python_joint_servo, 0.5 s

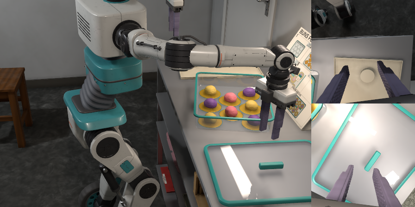R joints 1 103 -10 78 -75 85 -20, 353 -634 143, 0 1 -100, 10 -100 -1, 45. L joints 97 47 -79 110 100 -103 54, 419 199 198, 0 0 -100, 17 98 0, 66. Torso joints 332. Base. Camera -455 -1537 901, 36 79 -49, 91 -41 0
right.servo_j([0.022, 1.805, -0.177, 1.357, -1.302, 1.477, -0.348])
right.gripper.move(0.045)
left.servo_j([1.685, 0.818, -1.383, 1.911, 1.742, -1.796, 0.945])
left.gripper.move(0.066)
torso.move(0.332)
base.move(0.000, 0.000, 0.000)

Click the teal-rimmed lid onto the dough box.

right.servo_j([-0.300, 1.758, -0.004, 1.227, -1.287, 1.347, -0.004])
left.servo_j([1.685, 0.818, -1.383, 1.910, 1.742, -1.796, 0.945])
